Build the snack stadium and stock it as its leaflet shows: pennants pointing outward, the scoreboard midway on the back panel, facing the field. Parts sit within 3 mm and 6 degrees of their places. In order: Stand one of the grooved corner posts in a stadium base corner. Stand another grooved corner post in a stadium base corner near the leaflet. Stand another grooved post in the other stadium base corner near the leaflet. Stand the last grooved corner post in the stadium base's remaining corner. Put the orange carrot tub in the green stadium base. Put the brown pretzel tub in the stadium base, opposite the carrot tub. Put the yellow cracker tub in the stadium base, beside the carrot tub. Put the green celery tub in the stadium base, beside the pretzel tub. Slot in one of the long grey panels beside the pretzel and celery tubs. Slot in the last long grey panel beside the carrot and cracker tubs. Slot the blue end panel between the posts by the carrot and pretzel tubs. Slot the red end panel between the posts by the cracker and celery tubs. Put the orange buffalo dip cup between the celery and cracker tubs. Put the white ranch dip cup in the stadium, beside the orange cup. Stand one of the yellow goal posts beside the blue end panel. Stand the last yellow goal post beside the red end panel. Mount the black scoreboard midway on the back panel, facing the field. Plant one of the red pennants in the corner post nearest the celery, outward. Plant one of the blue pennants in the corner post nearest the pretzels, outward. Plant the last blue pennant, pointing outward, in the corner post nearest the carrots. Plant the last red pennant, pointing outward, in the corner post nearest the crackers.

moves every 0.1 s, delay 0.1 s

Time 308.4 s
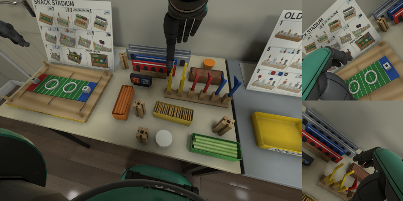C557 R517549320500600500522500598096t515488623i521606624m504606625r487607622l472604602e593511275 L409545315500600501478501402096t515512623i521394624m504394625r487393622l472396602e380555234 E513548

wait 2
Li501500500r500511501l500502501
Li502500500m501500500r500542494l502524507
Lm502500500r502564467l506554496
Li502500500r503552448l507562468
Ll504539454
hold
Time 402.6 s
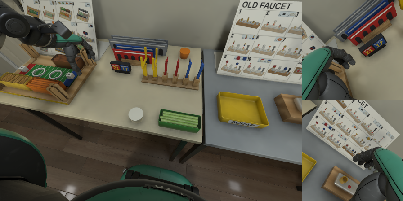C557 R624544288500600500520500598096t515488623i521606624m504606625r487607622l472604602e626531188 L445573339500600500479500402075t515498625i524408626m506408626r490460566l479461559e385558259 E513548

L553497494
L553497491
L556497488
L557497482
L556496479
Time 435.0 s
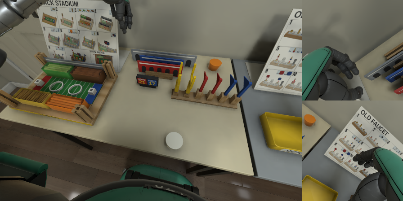C557 R624544288500600500520500598096t515488623i521606624m504606625r487607622l472604602e625531188 L481560380502600497478497403022t516472625i524435625m506435625r490460566l479461559e416534303 E513548

L557499507502500501500
L556502507502499501500
L553507507e545497511
L541521505e533503506
L526534503e520511502
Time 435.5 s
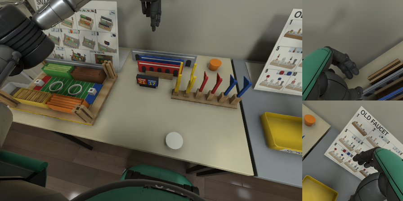C557 R624544288500600500520500598096t515488623i521606624m504606625r487607622l472604602e625530188 L509562384501600498479499402022t516472625i524435625m506435625r490460566l479461559e438533310 E513548

L512545501e507519500
L503545500e499519498
L499541499
L499530500
L500518499
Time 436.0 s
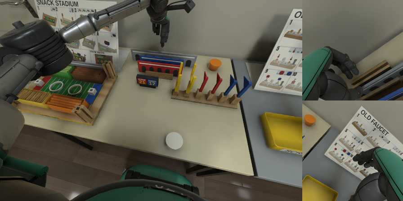C557 R624544288500600500520500598096t515488623i521606624m504606625r487607622l472604602e626531188 L514581384501600499479499402022t516472625i524435625m506435625r490460566l479461559e440540310 E513548

hold
hold
hold
L499509501501500499500
L498517501
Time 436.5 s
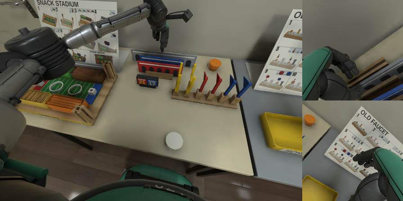C557 R624544288500600500520500598096t515488623i521606624m504606625r487607622l472604602e625531188 L514587385501600500479500402022t516472625i524435625m506435625r490460566l479461559e440543309 E513548

L498523500
L499519500501499500500
L500513500
hold
hold
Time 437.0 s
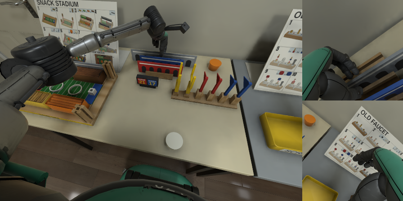C557 R624544288500600500520500598096t515488623i521606624m504606625r487607622l472604602e625531188 L513595385501600500480501402022t516472625i524435625m506435625r490460566l479461559e439547309 E513548

hold
Lt500493500i498505499m499505499
Lm499506497
Lt500492499m499506497
Lt501491498i499504499m499506497
Lt501491498i500504499
Li500504499m499504499
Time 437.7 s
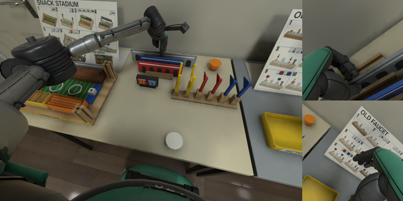C557 R624544288500600500520500598096t515488623i521606624m504606625r487607622l472604602e625531188 L513595385501600501480501402005t516462624i521441624m505443622r490460566l479461559e439547309 E513548

Lt500492499i500504499m500504499
Li500504499m500504499
Lt500491498m500504499
Lt500488496i499504499m500505498
Li499505499m500506497
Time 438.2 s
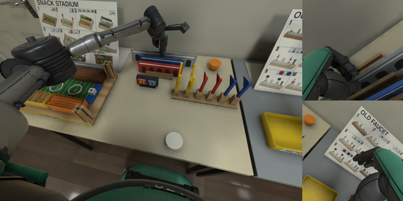C557 R624544288500600500520500598096t515488623i521606624m504606625r487607622l472604602e625531188 L513595385501600501480501402002t516460625i522443624m504443623r490460566l479461559e439547309 E513548

Lt499489496i499505498m501506497
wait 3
L499501500
hold
hold
L499490500
L500479500
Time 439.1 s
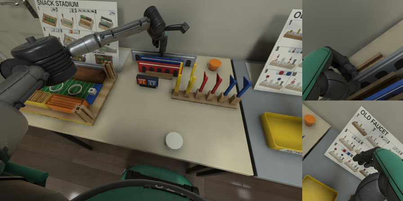C557 R624544288500600500520500598096t515488623i521606624m504606625r487607622l472604602e625531188 L513595385501600501480501402002t515460625i521443623m504443622r490460566l479461559e439547309 E513548

L501470501
L500468500e499484503
L500468500
L500468500
L500469500
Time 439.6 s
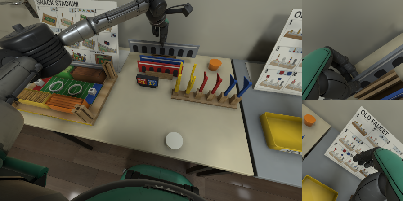C557 R624544288500600500520500598096t515488623i521606624m504606625r487607622l472604602e625531188 L513579385501600501480501402001t515460625i521443623m504444622r490460566l479461559e439540310 E513548

L501468500
L500468500
L500468500
L500468500
L500469500e504484501
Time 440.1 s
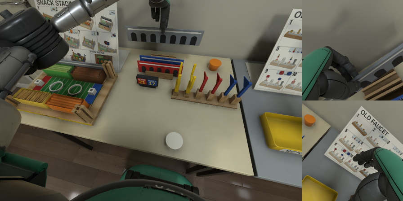C557 R624544288500600500520500598096t515488623i521606624m504606625r487607622l472604602e625531188 L513563385502600501480501402001t515460625i521443623m504444622r490460566l479461559e440533311 E513548

L500469500e504483500
L500468500e505484500
L498467498e504485500
L494469496e500486500
L483472490
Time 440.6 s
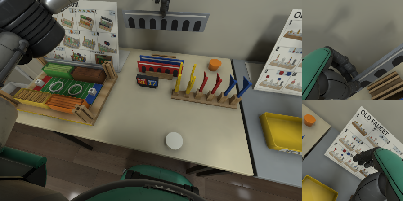C557 R624545288500600500520500598096t515488623i521606624m504606625r487607622l472604602e625531188 L512547384502600501480501402001t515460625i521443623m504444622r490460566l479461559e442526311 E513548

L471479483
L459491476
L453502471
L450509470
L450510470e446508476
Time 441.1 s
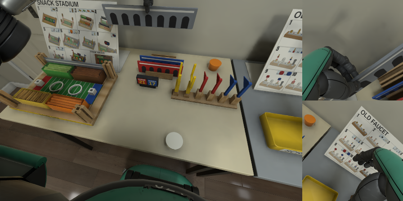C557 R624544288500600500520500598096t515488623i521606624m504606625r487607622l472604602e626531188 L493543372502600501480502402001t515460625i521443623m504444622r490460566l479461559e420528305 E513548

L450509470
L451509469
L451509469
L450509469
L450509469
